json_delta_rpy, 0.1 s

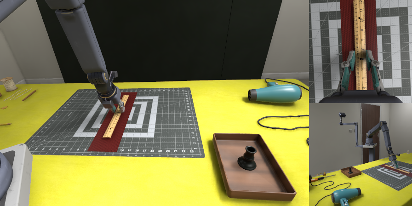R 427 405 795, 28 42 -87, 83 -55 0, 27. Camera 283 -235 1192, 38 77 -51, 88 -48 -6

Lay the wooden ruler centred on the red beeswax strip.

{"arm": {"position": {"x": 0.1, "y": -0.1, "z": -2.6}, "grip": 0.25}}
